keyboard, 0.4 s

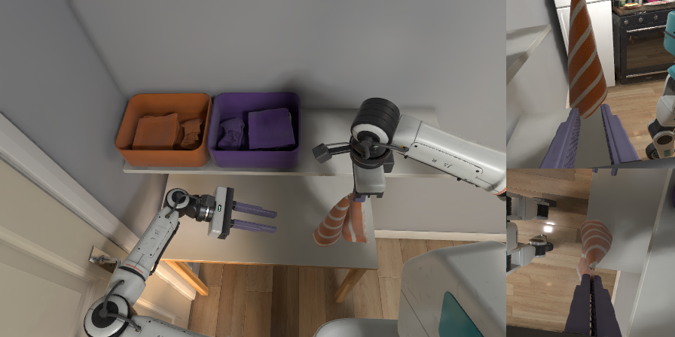R 176 696 337, 8 100 0, 6 -1 100, 3. L -25 876 352, 91 41 -6, -7 0 -100, 31. Base. Camera 1923, -7 86 51, 100 8 0

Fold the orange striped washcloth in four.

R> z2
